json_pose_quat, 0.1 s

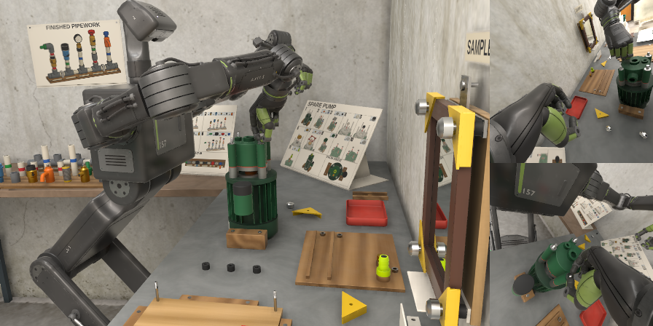R 372 -24 258, -1 -1 -100, -65 76 -1, 2, tips 18 34 106, 18 59 108, 7 44 70, -10 40 62, -21 40 56. L 371 297 338, 0 -26 -97, -82 55 -15, 8, tips 18 -30 106, 18 -64 108, 6 -44 74, -10 -40 66, -22 -39 60. Base. Camera 723 -1034 487, -36 90 -25, 93 36 -5
{"right": {"position": [0.372, -0.024, 0.258], "rotation": [0.004, 0.348, -0.938, 0.004], "gripper": 0.002, "thumb": [0.018, 0.034, 0.106], "index": [0.018, 0.059, 0.108], "middle": [0.007, 0.044, 0.070], "ring": [-0.010, 0.040, 0.062], "little": [-0.021, 0.040, 0.056]}, "left": {"position": [0.371, 0.297, 0.338], "rotation": [0.059, 0.458, -0.880, 0.115], "gripper": 0.008, "thumb": [0.018, -0.030, 0.106], "index": [0.018, -0.064, 0.108], "middle": [0.006, -0.044, 0.074], "ring": [-0.010, -0.040, 0.066], "little": [-0.022, -0.039, 0.060]}, "base": [0.000, 0.000, 0.000]}

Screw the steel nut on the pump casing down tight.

{"right": {"position": [0.373, -0.025, 0.258], "rotation": [0.000, 0.214, -0.977, 0.000], "gripper": 0.000, "thumb": [0.017, 0.035, 0.105], "index": [0.018, 0.058, 0.107], "middle": [0.007, 0.044, 0.069], "little": [-0.020, 0.040, 0.056]}, "left": {"gripper": 0.009, "thumb": [0.018, -0.030, 0.107], "little": [-0.021, -0.039, 0.060]}}
